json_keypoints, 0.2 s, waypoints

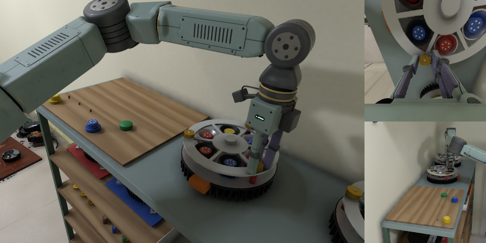R 649 -333 100, 0 0 -100, 100 -10 0, 31. Base. Camera 208 -468 433, 68 53 -50, 64 -76 7
{"arm": {"points": [648.7, -332.6, 220.2, 623.4, -330.3, 100.2, 673.9, -335.3, 100.2]}, "base": [0.0, 0.0, 0.000]}

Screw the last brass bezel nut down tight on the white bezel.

{"arm": {"points": [648.5, -332.6, 220.5, 623.2, -329.8, 100.5, 673.6, -335.7, 100.5]}, "base": [-0.1, 0.1, 0.000]}
